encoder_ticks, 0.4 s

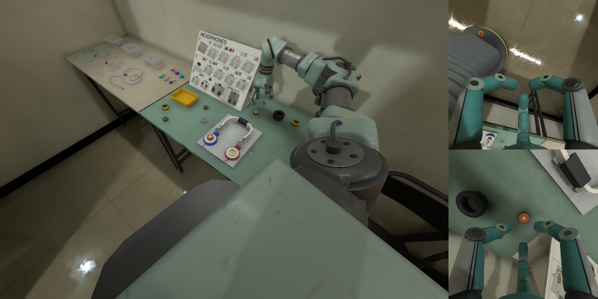R joints 64 72 -63 70 -133 108 119, 446 -609 90, 0 0 -100, 93 37 0, 42, tips 0 -29 146, 25 14 146, -25 14 146. L joints 74 80 -60 134 -127 128 74, 314 369 200, 0 0 -100, 42 91 0, 22, tips 0 19 133, 17 -10 132, -17 -9 133. Torso joints 360. Base. Head -41 55. Camera 78 -48 583, 42 -37 -82, -66 -75 0
2772,2870,1336,2839,537,3281,3404,42,0,-29,146,25,14,146,-25,14,146,2893,2960,1364,3577,599,3501,2887,22,0,19,133,17,-10,132,-17,-9,133,360,0,0,2048,1580,2679

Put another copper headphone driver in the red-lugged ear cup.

2703,2839,1350,2797,566,3194,3428,42,0,-29,146,25,15,146,-26,14,146,2893,2960,1364,3577,599,3501,2886,22,0,18,133,17,-10,132,-16,-9,133,360,0,0,2048,1581,2679
